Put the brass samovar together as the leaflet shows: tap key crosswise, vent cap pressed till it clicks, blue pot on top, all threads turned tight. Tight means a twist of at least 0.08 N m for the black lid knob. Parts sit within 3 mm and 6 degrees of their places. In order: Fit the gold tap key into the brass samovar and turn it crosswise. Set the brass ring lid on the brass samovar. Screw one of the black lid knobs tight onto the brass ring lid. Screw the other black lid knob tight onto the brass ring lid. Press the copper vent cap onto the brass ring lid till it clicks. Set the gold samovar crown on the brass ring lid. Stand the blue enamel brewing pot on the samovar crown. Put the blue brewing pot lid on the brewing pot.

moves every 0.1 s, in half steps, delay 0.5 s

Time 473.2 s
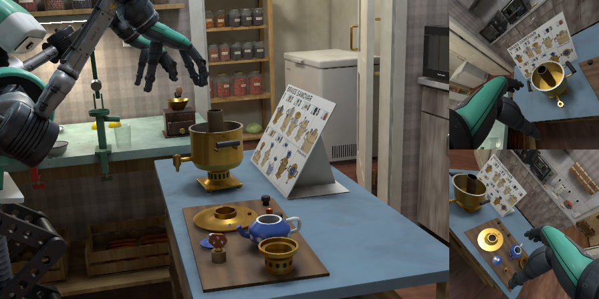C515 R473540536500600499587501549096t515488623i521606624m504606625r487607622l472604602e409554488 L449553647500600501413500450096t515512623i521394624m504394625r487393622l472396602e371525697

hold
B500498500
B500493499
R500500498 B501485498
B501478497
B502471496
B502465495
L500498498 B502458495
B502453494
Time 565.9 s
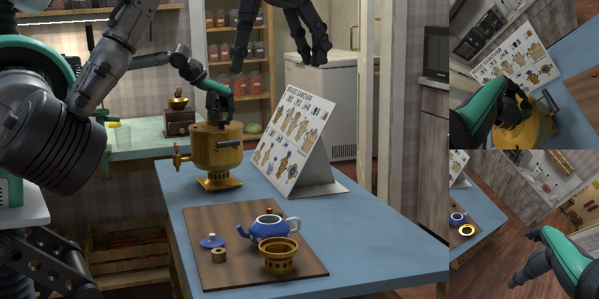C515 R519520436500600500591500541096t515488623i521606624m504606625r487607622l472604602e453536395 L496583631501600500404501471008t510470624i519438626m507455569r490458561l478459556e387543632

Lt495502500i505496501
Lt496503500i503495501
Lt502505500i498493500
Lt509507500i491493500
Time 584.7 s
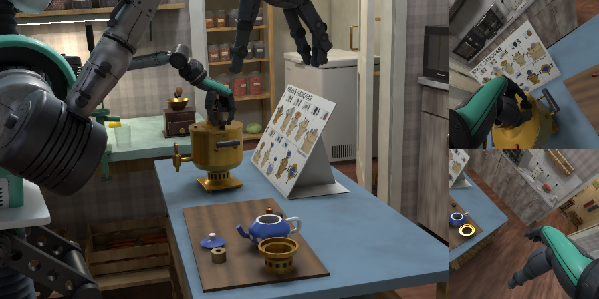C515 R519520436500600500591500541096t515488623i521606624m504606625r487607622l472604602e453536395 L497583631501600500404501471011t515471624i516435626m507455569r490458561l478459556e387543632

hold
Lt498490498i503511497
Lt498489497
hold
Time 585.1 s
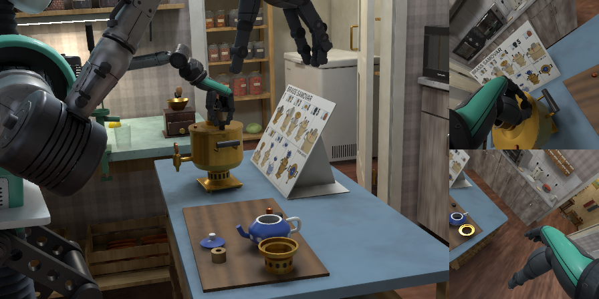C515 R519520436500600500591500541096t515488623i521606624m504606625r487607622l472604602e452536395 L497583631501600500404501471008t514470624i516437626m507455569r490458561l478459556e387543632

hold
Lt501494499i500506498
Lt499500500i501500499
Lt498505500i503495500
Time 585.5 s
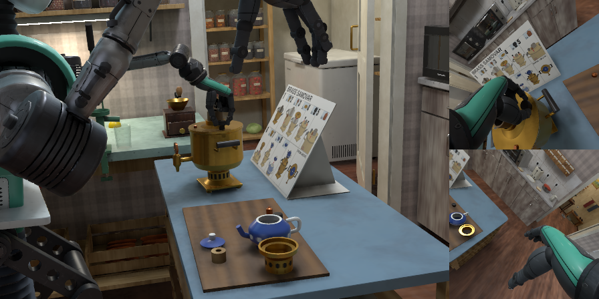C515 R519520436500600500591500541096t515488623i521606624m504606625r487607622l472604602e453536395 L496583631501600500404501471008t512469625i519437626m507455569r490458561l478459556e387543632

Li501495500
Lt501504500i498496500
Lt504503500i495498500
Lt506502500i494499500
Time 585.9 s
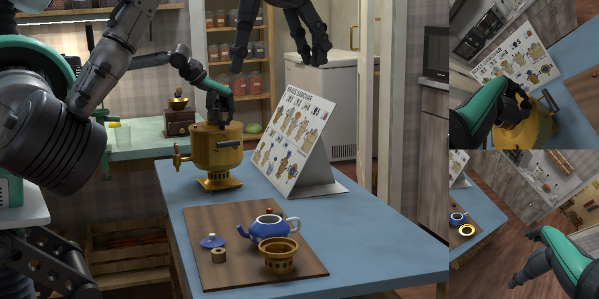C515 R519520436500600500591500541096t515488623i521606624m504606625r487607622l472604602e453536395 L496583631501600500404501471008t510469625i520437626m507455569r490458561l478459556e387543632

Lt499500500i501500500
Lt501500500i499500500m500501503r500501501l500500501
Lt502500500i498500500m499501505r500500502l500500502
Lm499501505r500500502
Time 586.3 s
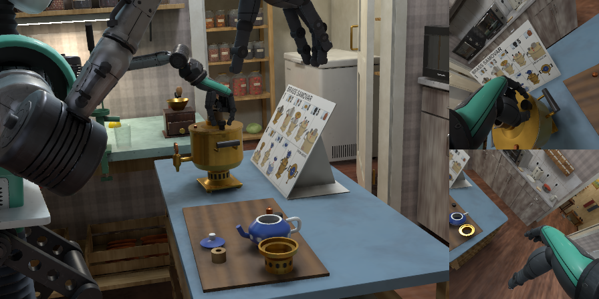C515 R519520436500600500591500541096t515488623i521606624m504606625r487607622l472604602e453536395 L496583632501600500404501471015t509474625i520432626m507455569r490458561l478459556e387543632

Lt502493500i498505500r500501504l501502503
Lt501494500i500507500
Lt501494500i501507500
Lt500499499i500504499
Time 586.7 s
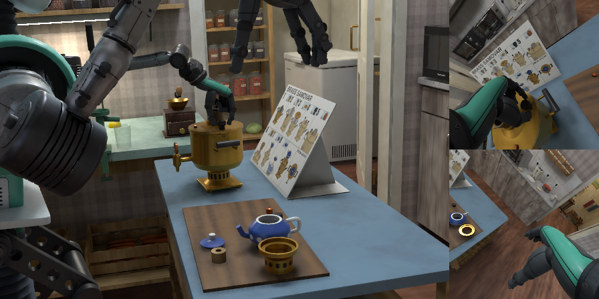C515 R519520436500600500591500541096t515488623i521606624m504606625r487607622l472604602e453536395 L496583632501600500404501471016t512475625i517432626m507456570r490459562l478459556e387543632

Lt501494498i501507498m500500499r500500499l500500499
Lt501490497i501511496m500500497r500500497l500500497
Ll501500497
Lm500500497r500500497
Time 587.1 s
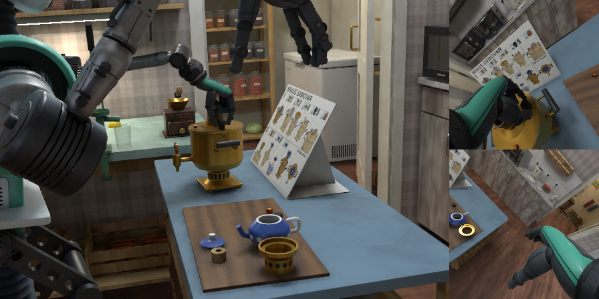C515 R519520436500600500591500541096t515488623i521606624m504606625r487607622l472604602e453536395 L496583631501600500404501471010t515471625i515435626m506457574r490460566l479461560e387543632

Lm500500497r500500497l501499497
Lm500500497
Lm500500497r500500497l500500498
Lm500500497r500500497l500500498
hold
Lm500500497r500499498l500499498
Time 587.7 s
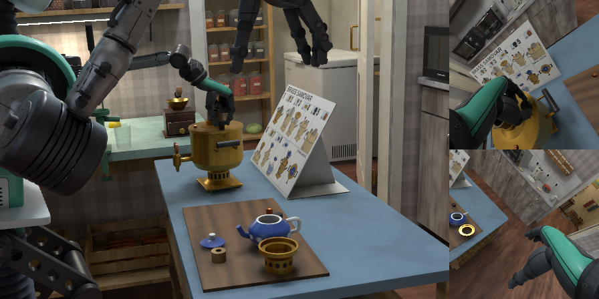C515 R519520436500600500591500541096t515488623i521606624m504606625r487607622l472604602e453536395 L497583631501600500404501471008t515470624i515437625m506457571r490460562l479461557e387543632

hold
hold
Lm500499498r499499499l500499499
hold
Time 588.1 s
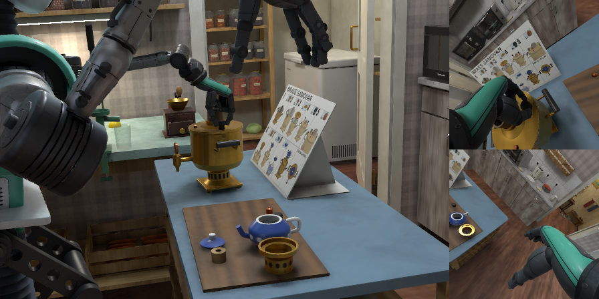C515 R519520436500600500591500541096t515488623i521606624m504606625r487607622l472604602e453536395 L497583631501600500404501471009t515470624i515437625m506456567r490460559l479460553e387543632

hold
Lm500499499r500499499l500499499
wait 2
Lt501495499i501505499m500501501r500501501l500501501
Lt500504500i500496500m500501502r500501502l500501502
Lt500505500i500495500m500501503r500501503
Lm500500503r500500503l501500502
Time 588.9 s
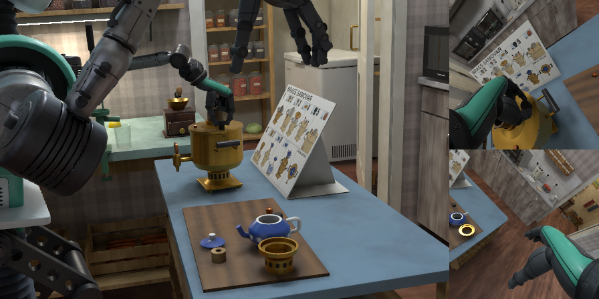C515 R519520436500600500591500541096t515488623i521606624m504606625r487607622l472604602e453536395 L497583631501600500404501471009t515470624i515436625m506455562r490458556l478458551e387543632

Lm500500503l501500502
Lr500500502
Lt500499500i500502500m500500502
Lt500495499i500505499l500501501
Lt501490499i501510499r500500501
Lt501487498i502513498m500500501
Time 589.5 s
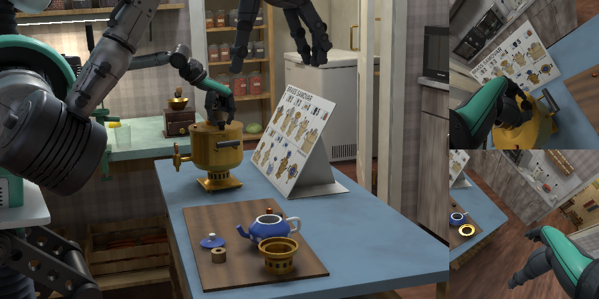C515 R519520436500600500591500541096t515488623i521606624m504606625r487607622l472604602e453536395 L496583632501600500404501471016t515475624i515431625m506456566r490459560l478459554e387543632

Lt498489498i502512498r500500501
Li502511497l501500501
Lt497490498i503511497
Lt497489498i504511497m500500501r500500501
Lt497488498i504511497
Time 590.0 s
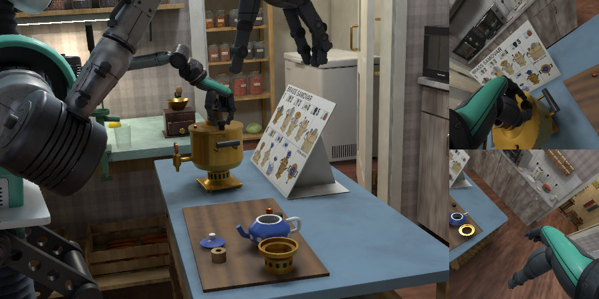C515 R519520436500600500591500541096t515488623i521606624m504606625r487607622l472604602e453536395 L496583631501600500404501471009t515470624i515436625m506456568r490459561l478460555e387543632

Lt497487497i503512496
Lt498486498i502512497
Lt499486498i501512497
Lt501486498i500511497
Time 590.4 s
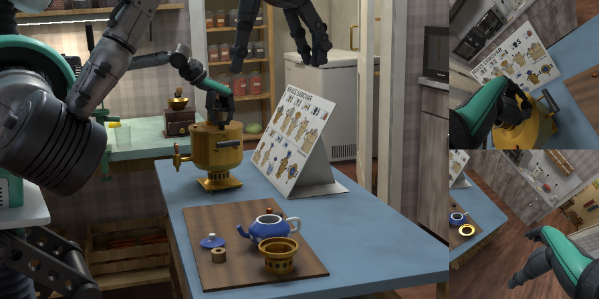C515 R519520436500600500591500541096t515488623i521606624m504606625r487607622l472604602e453536395 L496583631501600500404501471008t513470624i518437626m506456569r490459562l479460556e387543632

Lt497497500i503501500
Lt496501500i505498500
Lt496502500i505497500
Lt500504500i501495500
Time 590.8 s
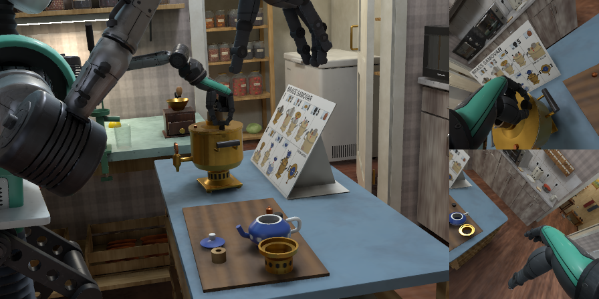C515 R519520436500600500591500541096t515488623i521606624m504606625r487607622l472604602e453536395 L496583631501600500404501471004t505467625i524441625m506456569r490459563l479460556e387543632

Lt507506500i494493500
Lt513507500i488493500
Lt513506500i487495500
Lt509501499i492500499
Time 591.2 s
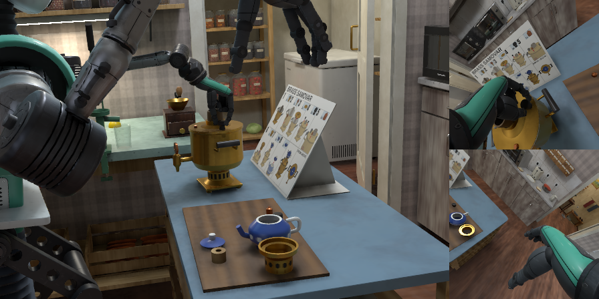C515 R519520436500600500591500541096t515488623i521606624m504606625r487607622l472604602e453536395 L496583631501600500404501471002t500466625i529441625m506456569r490459563l479460556e387543632

Lt505494499i497507499
Lt502488498i500512498
Lt499488498i501513498
hold
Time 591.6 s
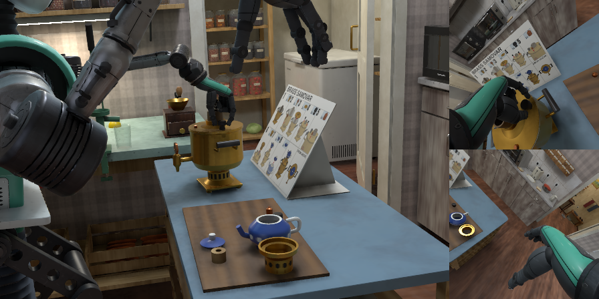C515 R519520436500600500591500541096t515488623i521606624m504606625r487607622l472604602e453536395 L496583631501600500404501471013t509472625i521433626m506456569r490459563l479460556e387543632

Lt498490497i503511497
Lt497489497i504511496
Lt496489497i504512496
Lt497488498i504512497
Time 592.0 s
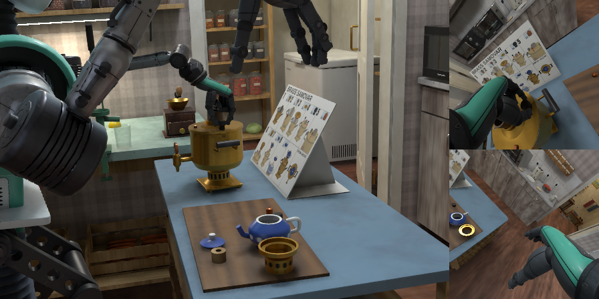C515 R519520436500600500591500541096t515488623i521606624m504606625r487607622l472604602e453536395 L497583631501600500404501471009t515470624i515436625m506456569r490459563l479460556e387543632

Lt498487498i504512497
Lt499486498i503512497
Lt500486498
Lt496497500i502501500
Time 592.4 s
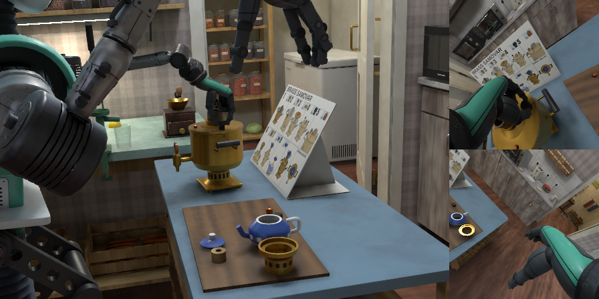C515 R519520436500600500591500541096t515488623i521606624m504606625r487607622l472604602e453536395 L497583631501600500404501471008t512469624i518437625m506456569r490459563l479460556e387543632

Lt496500500i503499500
Lt495502499i504497500
Lt498503499i502496500
Lt504506500i497493500
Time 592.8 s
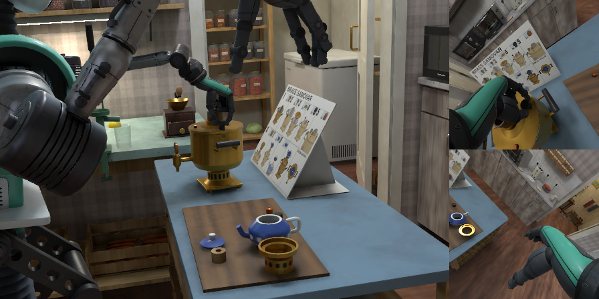C515 R519520436500600500591500541096t515488623i521606624m504606625r487607622l472604602e453536395 L496583631501600500404501471001t504466624i526442625m506456569r490459563l479460556e387543632

Lt511507500i491493500
Lt514506500i487494500
Lt511502500i490498500
Lt506496499i495504499
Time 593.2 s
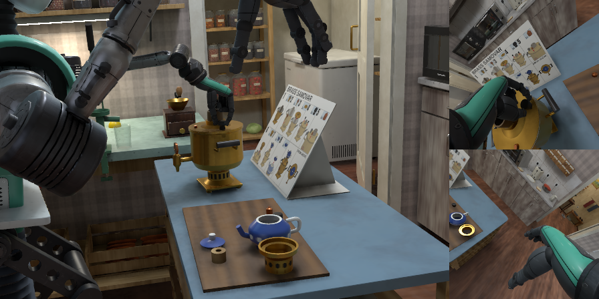C515 R519520436500600500591500541096t515488623i521606624m504606625r487607622l472604602e453536395 L496583632501600500404501471004t499467624i530440625m506456569r490459563l479460556e387543632

Lt503490499i499510499
Lt501488498i500513498
Lt498490498i501512498
Li502511497
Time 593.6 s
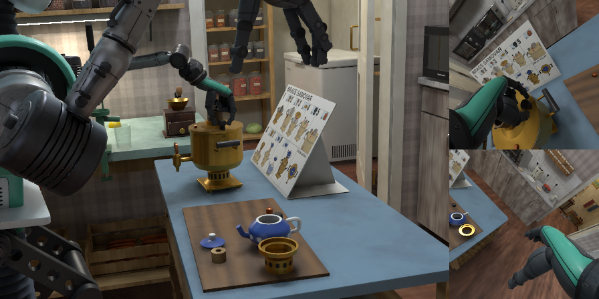C515 R519520436500600500591500541096t515488623i521606624m504606625r487607622l472604602e453536395 L496583631501600500404501471014t511473624i519432625m506456569r490459563l479460556e387543632

Lt498490498i504511497
Lt497489498i504512497
Lt496488498i504512497
Lt497487498i504512497
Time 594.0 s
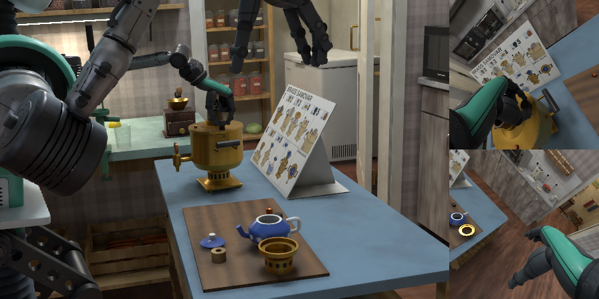C515 R519520436500600500591500541096t515488623i521606624m504606625r487607622l472604602e453536395 L497583631501600500404501471008t515469624i515436625m506456569r490459563l479460556e388543632

Lt498487498i503512497
Lt500487498i502512497
Lt502487498i500511497
Lt497498500i503500500
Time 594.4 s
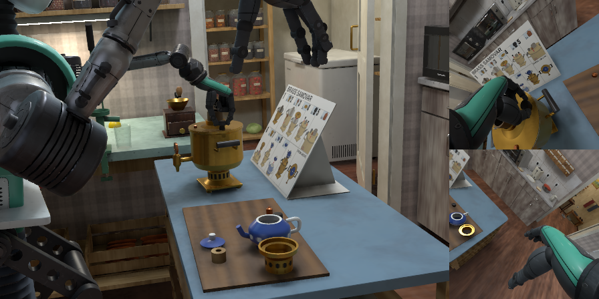C515 R519520436500600500591500541096t515488623i521606624m504606625r487607622l472604602e453536395 L496583631501600500404501471007t511469625i519437626m506456569r490459563l479460556e387543632

Lt495501500i504497500
Lt496502500i504496500
Lt501505499i500494500
Lt508507500i493493500
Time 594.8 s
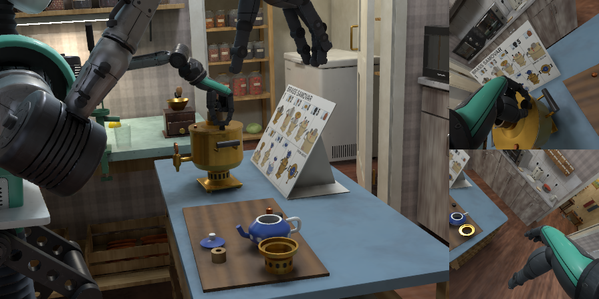C515 R519520436500600500591500541096t515488623i521606624m504606625r487607622l472604602e453536395 L496583631501600500404501471001t504465625i526442625m506456569r490459563l479460556e387543632

Lt513508500i487493500
Lt512506500i487495500
Lt508499499i492501499
Lt504492499i498508499
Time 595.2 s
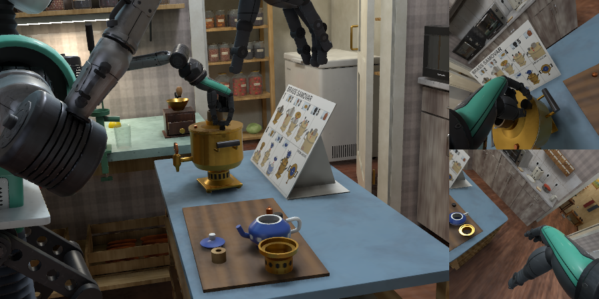C515 R519520436500600500591500541096t515488623i521606624m504606625r487607622l472604602e453536395 L496583632501600500404501471003t499466625i531440625m506456569r490459563l479460556e387543632

Lt502487498i501513498
Lt499489498i502513498
hold
Lt498490498i503511497
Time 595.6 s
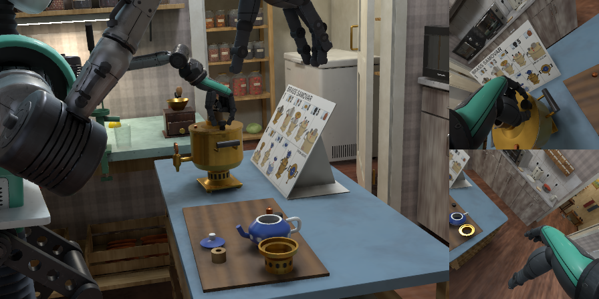C515 R519520436500600500591500541096t515488623i521606624m504606625r487607622l472604602e453536395 L496583631501600500404501471015t513474625i517432625m506456569r490459563l479460556e387543632

Lt497489497
Lt496488497i504512496
Li504512497
Lt498487498i504512497
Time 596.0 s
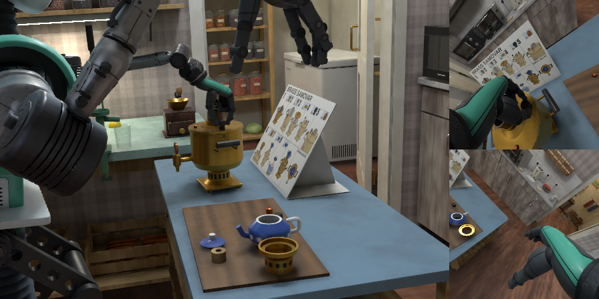C515 R519520436500600500591500541096t515488623i521606624m504606625r487607622l472604602e453536395 L497583631501600500404501471008t514469624i516436626m506456569r490459563l479460556e387543632

Lt499486498i502512497
Li500511497
Lt496497500i502501500
Lt495500500i504498500
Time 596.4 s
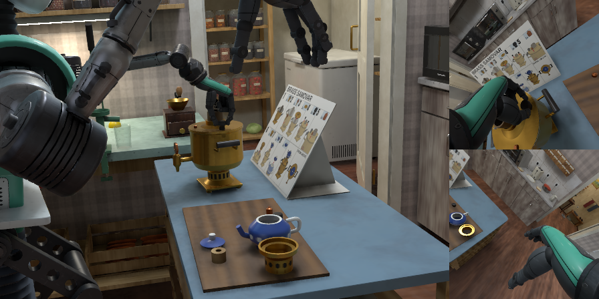C515 R519520436500600500591500541096t515488623i521606624m504606625r487607622l472604602e453536395 L496583631501600500404501471007t509469624i520438625m506456569r490459563l479460556e387543632

Lt495502500i505497500
Lt499503500i502495500
Lt505506500i495493500
Lt512507500i489493500
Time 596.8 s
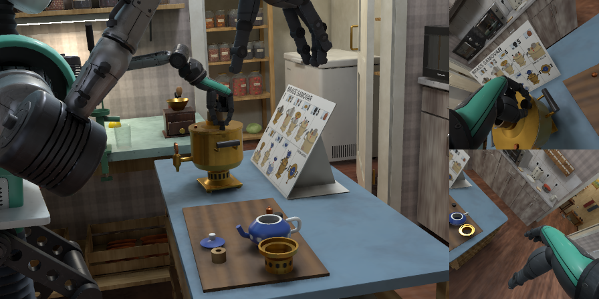C515 R519520436500600500591500541096t515488623i521606624m504606625r487607622l472604602e453536395 L496583631501600500404501471001t504465624i526443625m506456569r490459563l479460556e387543632

Lt514506500i487495500
Lt510502500i491499500
Lt505495499i496506499
Lt502489498i499511498
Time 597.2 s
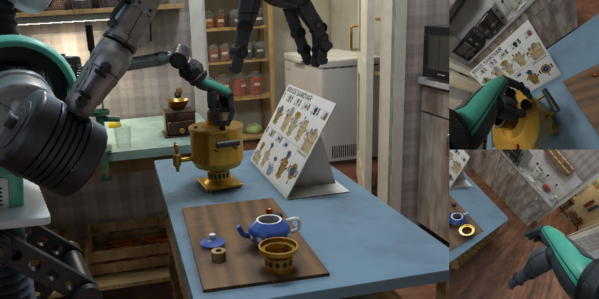C515 R519520436500600500591500541096t515488623i521606624m504606625r487607622l472604602e453536395 L496583632501600500404501471005t500468625i530438625m506456569r490459563l479460556e387543632

Lt502488497i501513497
Lt498490498
Li503511498
Lt497490497i503511497
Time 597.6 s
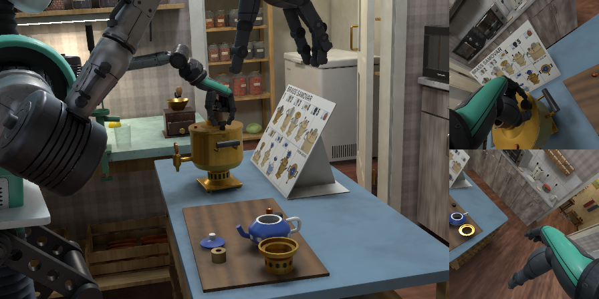C515 R519520436500600500591500541096t515488623i521606624m504606625r487607622l472604602e453536395 L496583631501600500404501471012t515472625i516434625m506456569r490459563l479460556e387543632

Lt497489497i504512497
Lt497488498i504512497
Lt497487498i504512497
Lt498486498i503512497
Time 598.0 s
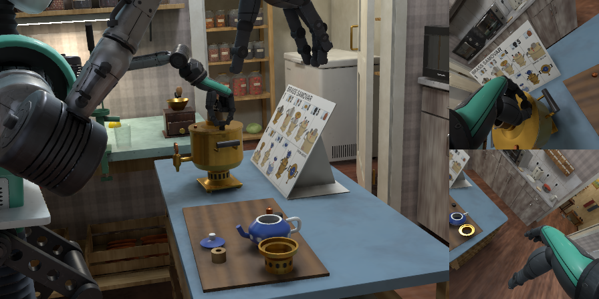C515 R519520436500600500591500541096t515488623i521606624m504606625r487607622l472604602e453536395 L497583631501600500404501471008t514469624i516436625m506456569r490459563l479460556e387543632

Li501512497
Lt501487498
Lt496499500i503499500
Lt495501500i505496500
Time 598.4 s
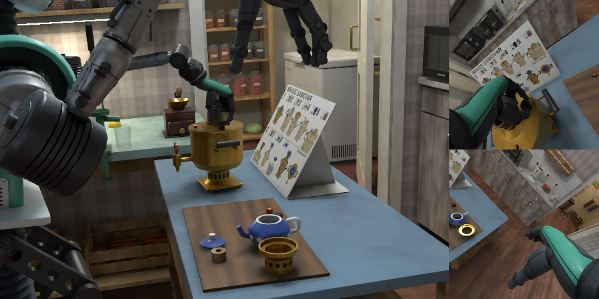C515 R519520436500600500591500541096t515488623i521606624m504606625r487607622l472604602e453536395 L496583631501600500404501471006t509469624i522439625m506456569r490459563l479460556e387543632

Lt497503500i504495500
Lt502505500i498494500
Lt509507500i491493500
Lt513507500i487494500
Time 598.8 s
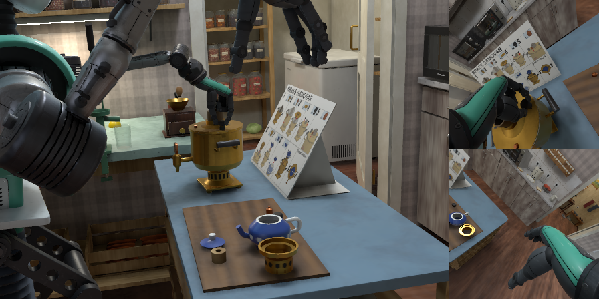C515 R519520436500600500591500541096t515488623i521606624m504606625r487607622l472604602e453536395 L496583631501600500404501471000t503465625i527443625m506456569r490459563l479460556e387543632

Lt512504499i489497500
Lt507498499i494503500
Lt503491498i498509498
Lt502488498i501513498
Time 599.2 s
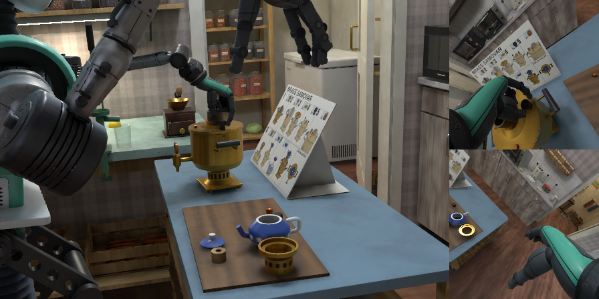C515 R519520436500600500591500541096t515488623i521606624m504606625r487607622l472604602e453536395 L496583632501600500404501471007t501469625i528437625m506456569r490459563l479460556e387543632

Lt499490498
Lt498490498i502511497
Lt497490498i503511497
Lt497489498i504511497
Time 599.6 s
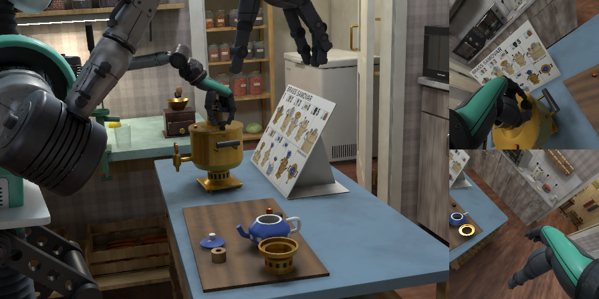C515 R519520436500600500591500541096t515488623i521606624m504606625r487607622l472604602e453536395 L496583631501600500404501471012t515472624i516434625m506456569r490459563l479460556e387543632

Lt497488498i504512497
Lt497488498i503512497
Lt498487498i503512497
Lt499487498i502512497
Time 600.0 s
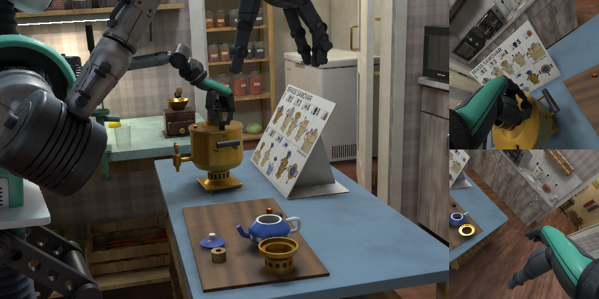C515 R519520436500600500591500541096t515488623i521606624m504606625r487607622l472604602e452536395 L497583631501600500404501471008t514469624i516437626m506456569r490459563l479460556e387543632

Lt500487498i500511497
Lt496498500i502500500
Lt495501500i504497500
Lt496502500i505496500
